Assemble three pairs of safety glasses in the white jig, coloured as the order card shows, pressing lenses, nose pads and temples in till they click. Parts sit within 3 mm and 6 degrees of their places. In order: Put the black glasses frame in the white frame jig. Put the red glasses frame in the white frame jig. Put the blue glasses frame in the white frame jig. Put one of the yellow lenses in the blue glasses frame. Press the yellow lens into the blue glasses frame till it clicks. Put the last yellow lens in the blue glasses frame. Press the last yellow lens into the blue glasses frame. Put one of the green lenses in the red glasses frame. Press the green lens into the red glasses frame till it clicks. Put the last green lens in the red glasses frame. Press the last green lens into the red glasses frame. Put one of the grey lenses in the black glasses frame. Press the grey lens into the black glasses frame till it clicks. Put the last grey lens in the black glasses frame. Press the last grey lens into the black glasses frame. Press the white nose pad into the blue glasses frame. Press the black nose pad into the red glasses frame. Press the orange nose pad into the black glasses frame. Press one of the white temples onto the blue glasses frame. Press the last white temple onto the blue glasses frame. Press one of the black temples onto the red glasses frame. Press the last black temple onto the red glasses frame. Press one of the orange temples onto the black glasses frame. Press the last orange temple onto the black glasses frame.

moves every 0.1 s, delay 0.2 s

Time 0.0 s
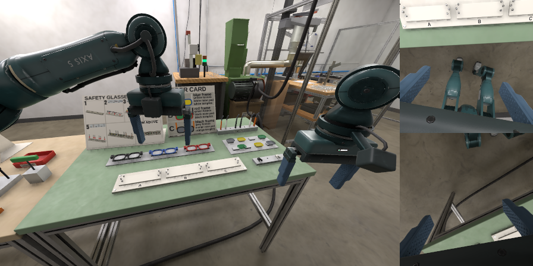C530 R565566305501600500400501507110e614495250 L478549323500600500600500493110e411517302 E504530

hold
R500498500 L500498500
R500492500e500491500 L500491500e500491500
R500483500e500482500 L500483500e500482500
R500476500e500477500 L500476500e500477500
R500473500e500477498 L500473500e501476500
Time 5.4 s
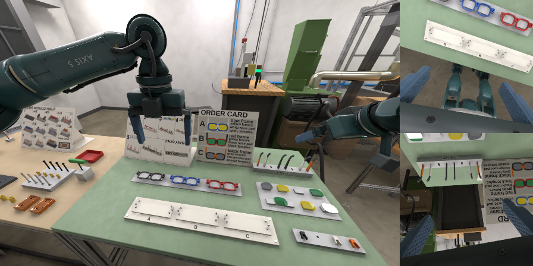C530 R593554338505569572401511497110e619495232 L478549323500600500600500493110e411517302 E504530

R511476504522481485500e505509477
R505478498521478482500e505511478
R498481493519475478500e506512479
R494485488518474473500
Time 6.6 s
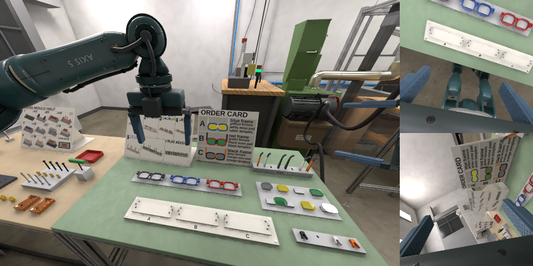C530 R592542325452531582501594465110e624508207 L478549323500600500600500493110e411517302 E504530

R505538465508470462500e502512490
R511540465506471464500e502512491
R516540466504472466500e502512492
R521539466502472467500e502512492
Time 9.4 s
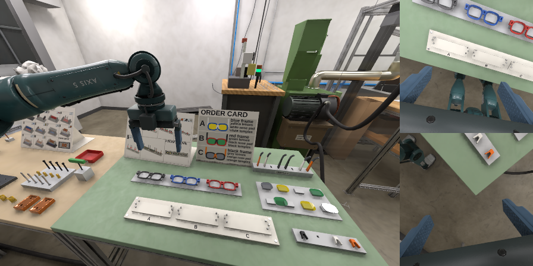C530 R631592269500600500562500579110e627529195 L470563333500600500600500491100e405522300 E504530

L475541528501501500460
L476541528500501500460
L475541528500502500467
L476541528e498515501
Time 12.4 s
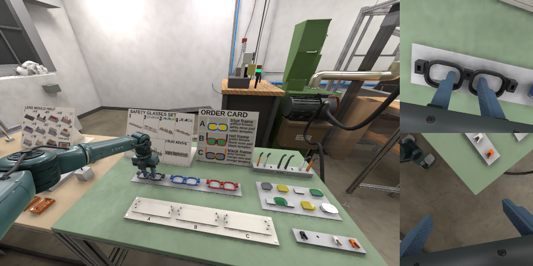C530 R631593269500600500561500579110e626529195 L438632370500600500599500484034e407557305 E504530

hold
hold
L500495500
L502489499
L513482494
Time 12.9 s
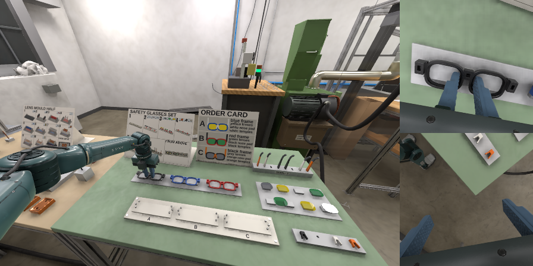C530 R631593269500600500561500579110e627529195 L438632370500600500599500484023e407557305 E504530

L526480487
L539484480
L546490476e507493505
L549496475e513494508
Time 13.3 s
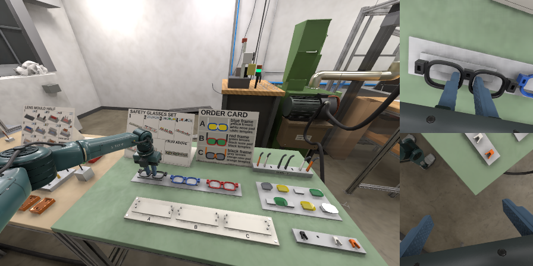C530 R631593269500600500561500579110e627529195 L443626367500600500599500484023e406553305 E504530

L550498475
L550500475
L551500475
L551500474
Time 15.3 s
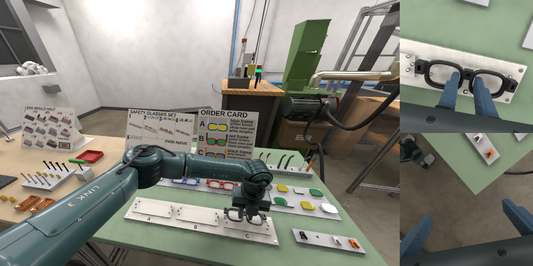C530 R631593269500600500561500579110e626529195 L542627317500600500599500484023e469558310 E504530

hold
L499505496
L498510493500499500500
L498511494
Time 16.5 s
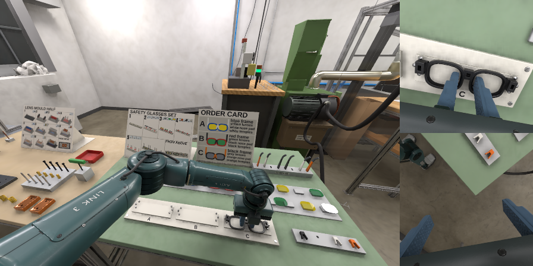C530 R631593269500600500561500579110e627529195 L543632315500600500599500485030e470561309 E504530

hold
hold
L500494500
L499488502
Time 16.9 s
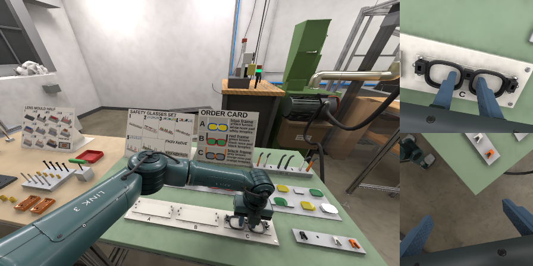C530 R631593269500600500561500579110e627529195 L543633315500600500599500484032e470561309 E504530

L495481513
L490479525500500500504
L486483537
L483491544
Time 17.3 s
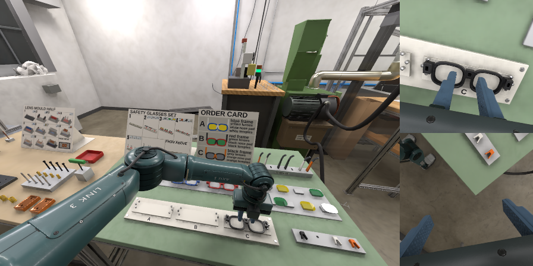C530 R631593269500600500561500579110e626529195 L541627318500600500599500484032e469559310 E504530

L481496550
L480499551500501500500
L481502549
L483504545
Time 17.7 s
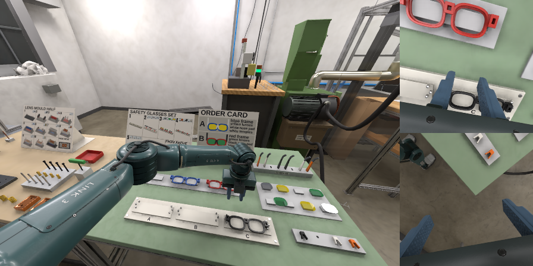C530 R631593269500600500561500579110e627529195 L534623337500600500599500484036e465556312 E504530

L486507536
L490509524
L495508512
hold
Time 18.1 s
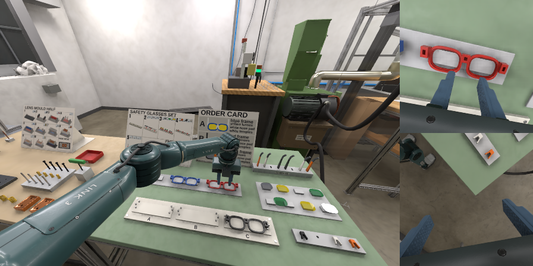C530 R631593269500600500561500579110e626529195 L528624353500600500599500484036e467557311 E504530

hold
hold
L501507502
L501515502
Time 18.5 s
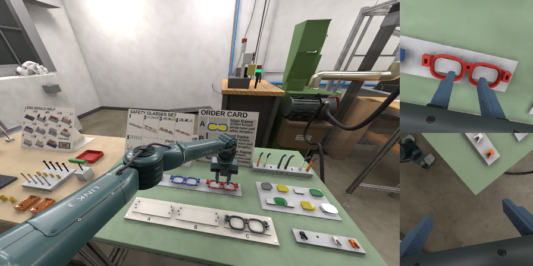C530 R631593269500600500561500579110e626529195 L527626356500600500599500484036e468558310 E504530

L501515501
L500510501
L500505501
L500503500
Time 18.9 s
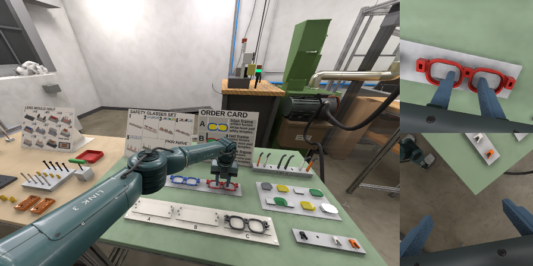C530 R631593269500600500561500579110e626529195 L527631357500600500599500484036e470560309 E504530

hold
hold
L500500500500500500477
hold
hold
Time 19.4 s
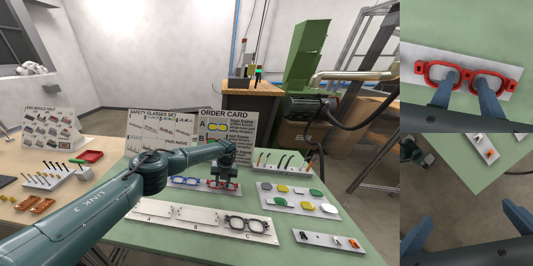C530 R631593269500600500561500579110e626529195 L527632357500600500599500484036e471561309 E504530

hold
hold
hold
hold
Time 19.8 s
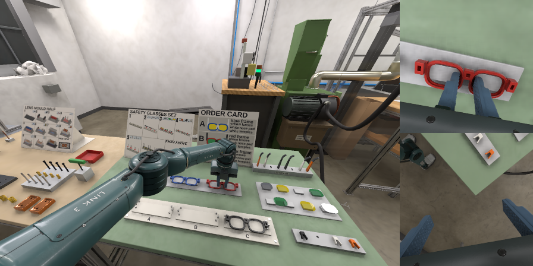C530 R631593269500600500561500579110e627529195 L527632357500600500599500484023e471561309 E504530

hold
L500495500
L498490498
L492483491
L483479483
L474483473
L468490465
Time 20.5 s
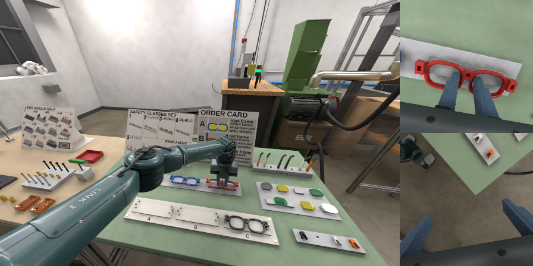C530 R631593269500600500561500579110e626529195 L526629356500600500599500484023e466559311 E504530

L466497462
L466500462
L466503463
L468506465
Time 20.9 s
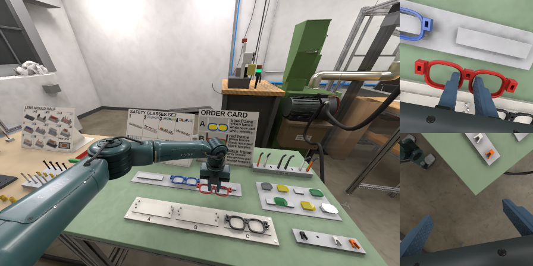C530 R631593269500600500561500579110e627529195 L514623342500600501599500484023e445555315 E504530

L475509472
L484510481
L492507491
hold
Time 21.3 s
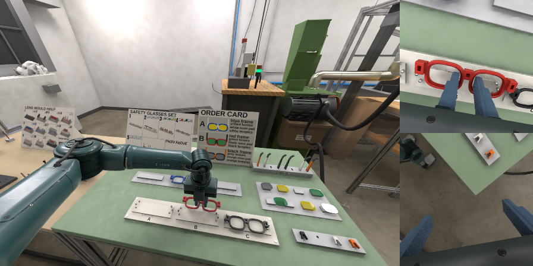C530 R631593269500600500561500579110e627529195 L501625328501600500599500484023e429554313 E504530

hold
hold
L499505492
L498510486500499500500
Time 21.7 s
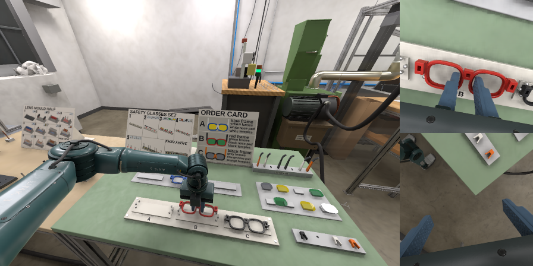C530 R631593269500600500561500579110e627529195 L499627325500600500599500484023e427555313 E504530

L498510489
L499507496
L500506499
L500505500
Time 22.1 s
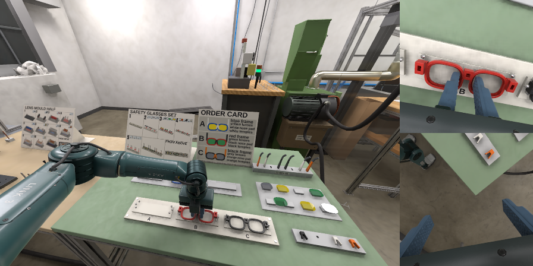C530 R631593269500600500561500579110e627529195 L498630322500600500599500485023e427557312 E504530

L500503500
L500504500500499500515
L500504500500499500509
hold
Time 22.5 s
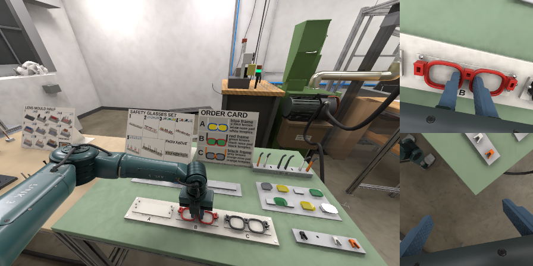C530 R631593269500600500561500579110e627529195 L498632322500600500599500484024e427558312 E504530

hold
hold
hold
L500494501
L499487502
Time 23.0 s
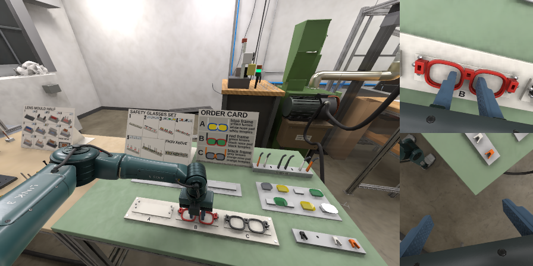C530 R631593269500600500561500579110e627529195 L498633321500600500599500485032e427558312 E504530

L495481512
L490479524500500501504
L486483538
L483490545
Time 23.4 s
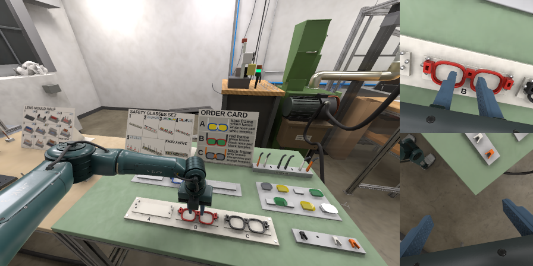C530 R631593269500600500561500579110e626529195 L497627325500600500599500485032e425556312 E504530

L481495548
L480498549
L481502548
L482505546
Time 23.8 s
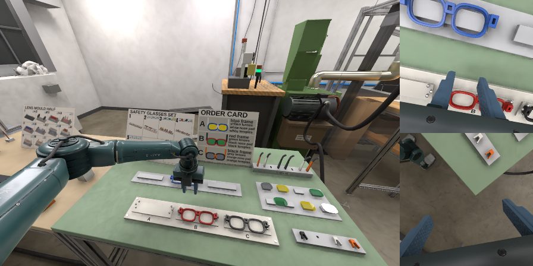C530 R631593269500600500561500579110e627529195 L490622343500600500599500485036e424553312 E504530

L486507535
L490509525
L496507512
hold
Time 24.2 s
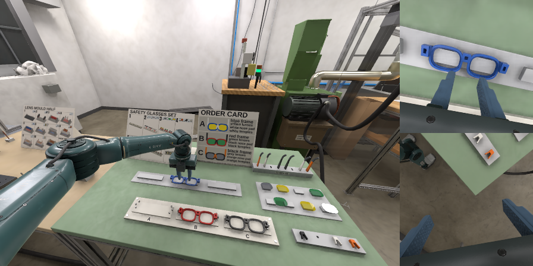C530 R631593269500600500561500579110e627529195 L483624360500600499599500485036e427554313 E504530

hold
L500500500
L500501501
L500509502
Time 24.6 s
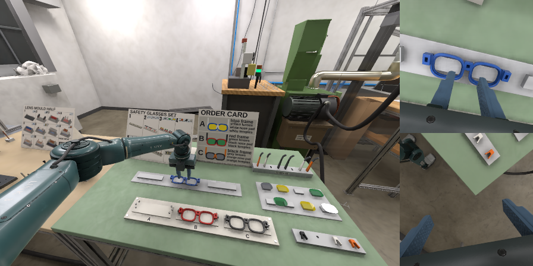C530 R631593269500600500561500579110e626529195 L482626362500600500599500485036e428555313 E504530

L500516502
L500515502
L500510501
L500505500
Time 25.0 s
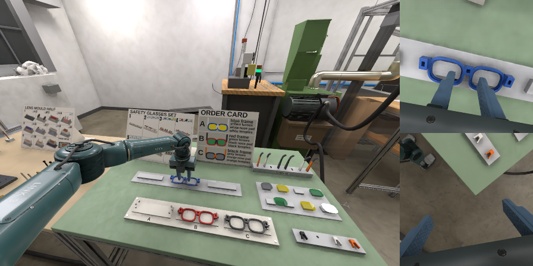C530 R631593269500600500561500579110e626529195 L482630363500600500599500485036e430557313 E504530

L500503500
hold
hold
L500500499500500500478
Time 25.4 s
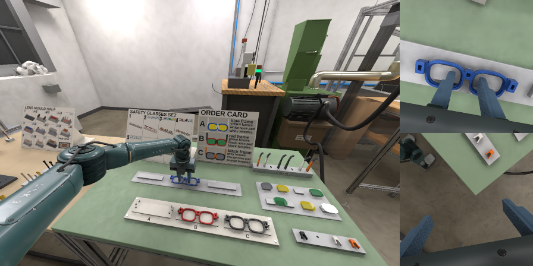C530 R631593269500600500561500579110e627529195 L482632363500600500599500485036e430558313 E504530

hold
L500500500
hold
hold
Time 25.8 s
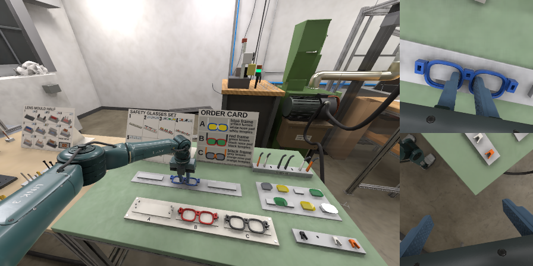C530 R631593269500600500561500579110e627529195 L482632363500600500599500485024e430558313 E504530

hold
L500495500
L499489499
L492482491
L483480482
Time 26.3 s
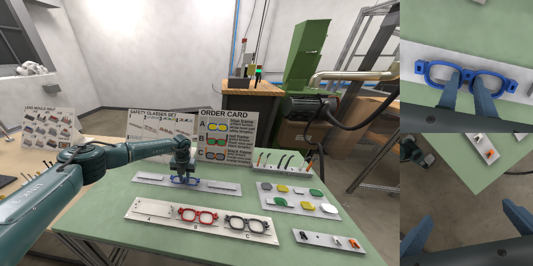C530 R631593269500600500561500579110e627529195 L482631363500600500599500485023e430558313 E504530

L474484472e460485490
L469491465
L466498462
L466501462499501500500
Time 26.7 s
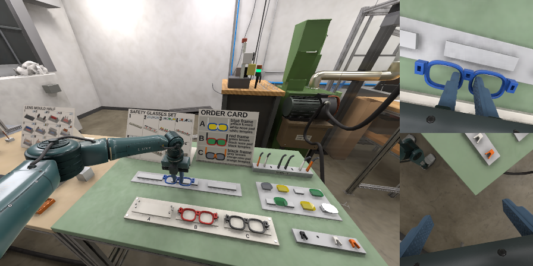C530 R631593269500600500561500579110e627529195 L474624354500600501599500485023e419553311 E504530

L466503462
L468505464500500500500
L475509472
L483511482
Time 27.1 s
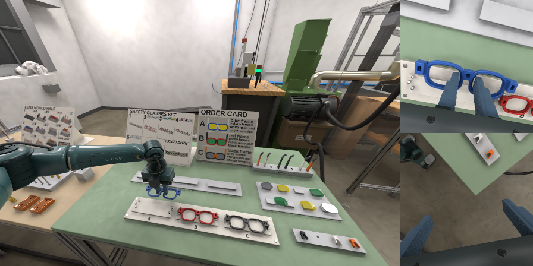C530 R631592269500600500561500579110e627529195 L461624338500600500599500484023e401551301 E504530

L492507491
hold
L500500500
hold
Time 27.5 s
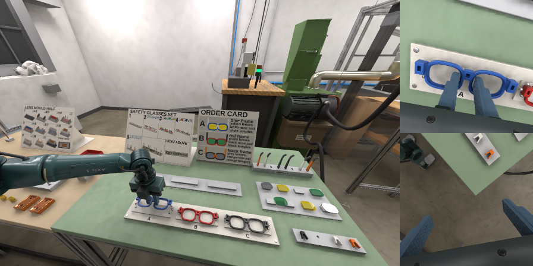C530 R631592269500600500561500579110e627529195 L455627332500600500599500484023e393551295 E504530

L500501499
L499505494
L499508489
L499508491
L500507496
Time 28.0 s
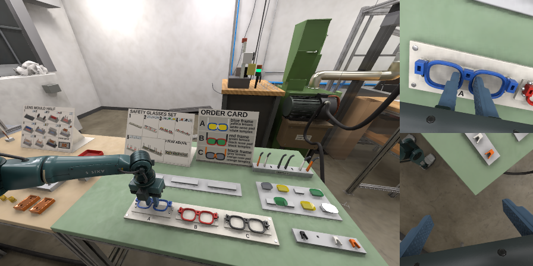C530 R631592269500600500561500579110e626529195 L454628331500600500599500484023e392552294 E504530

L500506499
L500505500
L500503500
L500502500500500500515
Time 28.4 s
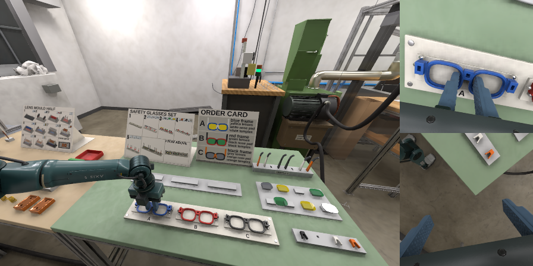C530 R631592269500600500561500579110e626529195 L454631328500600500599500484023e392553294 E504530

L500501500500500500509
hold
hold
hold
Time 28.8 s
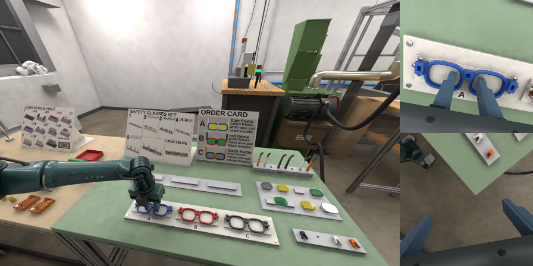C530 R631592269500600500561500579110e626529195 L454632328500600500599500484032e392554294 E504530

hold
L500494500
L499487501
L492477505
L483471509
L472467514
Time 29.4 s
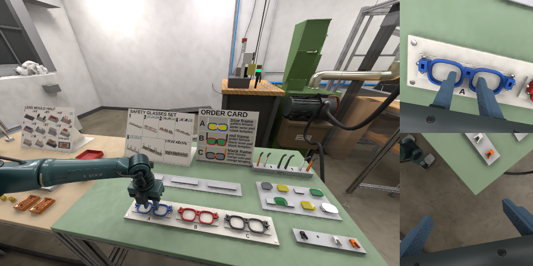C530 R631592269500600500561500579110e626529195 L454629329500600500599500484032e391552294 E504530

L465469517e485483485
L461471520
L461474520
L465478517
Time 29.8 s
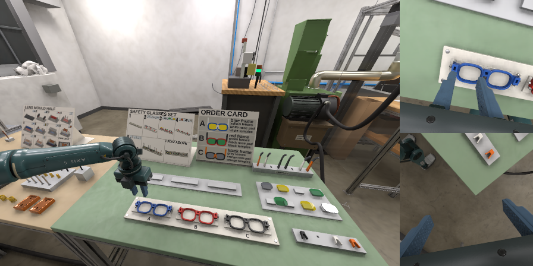C530 R631592269500600500561500579110e627529195 L442615335500600500599500484032e386546288 E504530

L472483514
L484490508
hold
L499500501
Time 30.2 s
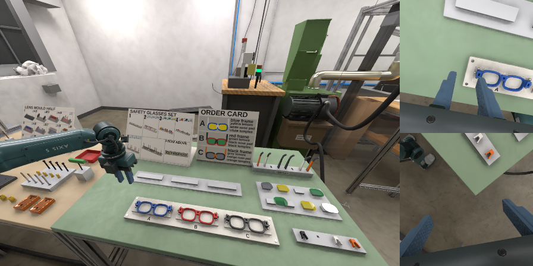C530 R631592269500600500561500579110e627529195 L428607341501600500599499484032e382543283 E504530

hold
hold
B499499507
B497497521
B496494537
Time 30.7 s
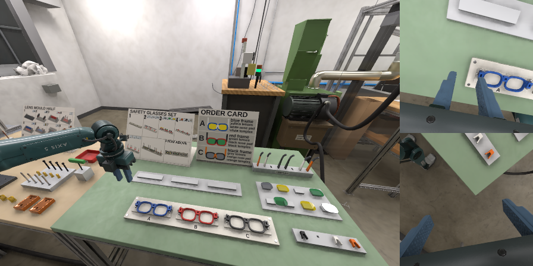C530 R631592269500600500561500579110e626529195 L428606342500600500599500484032e382543283 E504530

B495491550
B494489561
B493488568
B492487574
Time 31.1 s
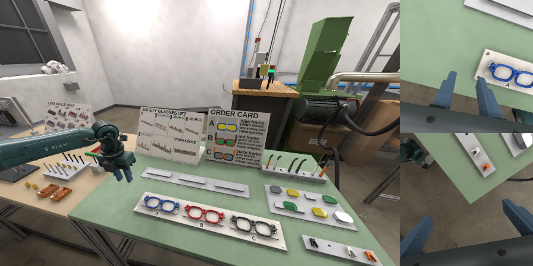C530 R631592269500600500561500579110e627529195 L428606342500600500599500484032e382543283 E504530

B492487575
B492487574
B493489566
B494490558
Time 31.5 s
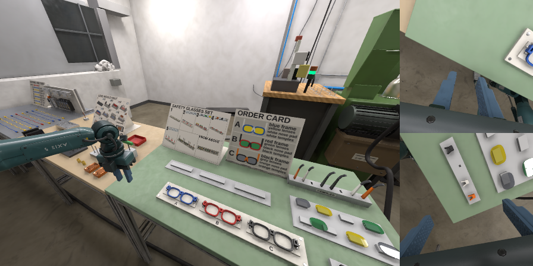C530 R631592269500600500561500579110e627529195 L428606342500600500599500484032e382543283 E504530

B495492548
B497494533
B498497518
hold
